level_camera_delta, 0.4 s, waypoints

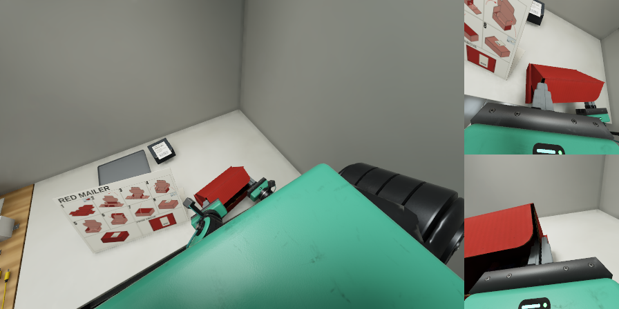R 61 724 415, -66 8 75, 75 3 66, 2. L -98 625 237, -23 71 66, 82 -23 53, 0. Base. Head -32 53. Camera 847, 0 79 61, 100 0 0

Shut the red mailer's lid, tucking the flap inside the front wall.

R500501500499500500499 L501487519492504488500 B500500500
